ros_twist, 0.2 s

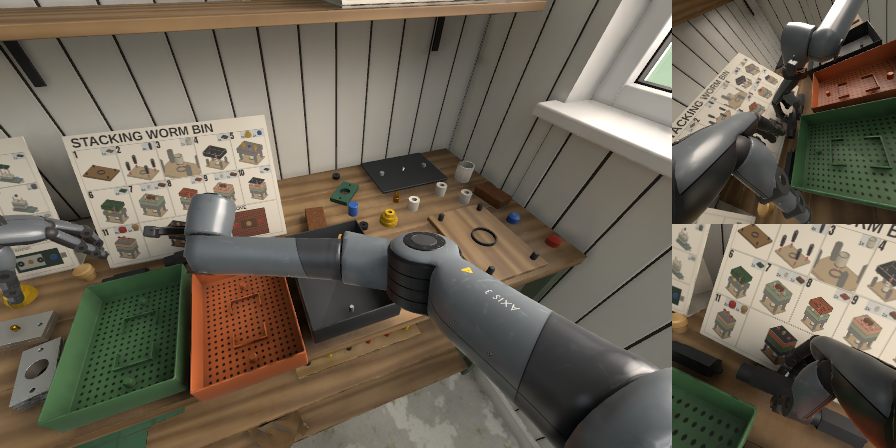R 572 291 39, -10 33 -94, 96 26 -1, 26, tips 17 26 123, 26 69 125, 6 68 124, -13 41 58. L 441 438 156, -1 -1 -100, -77 64 0, 96, tips 17 13 122, 29 -106 123, 6 -107 125, -18 -107 121. Base. Head -4 44. Camera 133 -5 531, 72 -5 -69, -7 -100 0

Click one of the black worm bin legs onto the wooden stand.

right_twist: {linear: {x: 0.040, y: -0.019, z: 0.249}, angular: {x: 0.09, y: 0.06, z: 0.11}}
right_gripper: {position: 0.011}
right_thumb: {thumb_x: -0.006, thumb_y: -0.029, thumb_z: 0.015}
right_index: {index_x: 0.000, index_y: 0.015, index_z: 0.005}
right_middle: {middle_x: 0.000, middle_y: 0.014, middle_z: 0.009}
right_ring: {ring_x: 0.000, ring_y: 0.000, ring_z: 0.000}
left_twist: {linear: {x: 0.000, y: 0.000, z: 0.000}, angular: {x: 0.00, y: 0.00, z: 0.00}}
left_gripper: {position: 0.096}
left_thumb: {thumb_x: 0.000, thumb_y: 0.000, thumb_z: 0.000}
left_index: {index_x: 0.000, index_y: 0.000, index_z: 0.000}
left_middle: {middle_x: 0.000, middle_y: 0.000, middle_z: 0.000}
left_ring: {ring_x: 0.000, ring_y: 0.000, ring_z: 0.000}
cmd_vel: {linear: {x: 0.000, y: 0.000}, angular: {z: 0.00}}
head: {pan: 0.00, tilt: 0.00}
